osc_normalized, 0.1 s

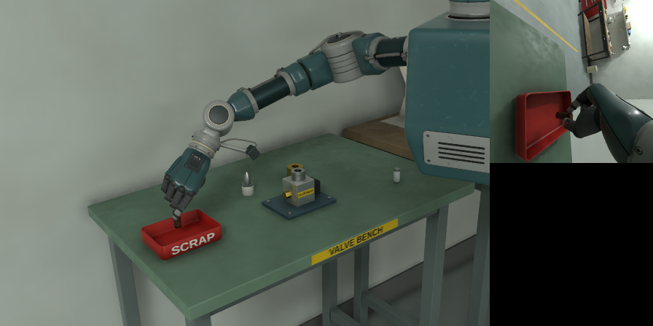R 616 51 73, 45 15 -88, -36 93 -2, 4, tips 15 33 124, 16 58 125, 7 45 62, -10 43 56, -22 42 51. Base. Camera -107 854 604, 52 -77 -37, -84 -54 -6

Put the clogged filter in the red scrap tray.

[0.000, -0.001, -0.038, 0.004, -0.001, 0.006, 1.00, 0.000, 0.000, 0.000, 0.000, 0.000, 0.000, 0.000, 0.000, 0.000, 0.000, 0.000, 0.000, 0.000, 0.000, 0.000, 0.000, 0.000, 0.000]
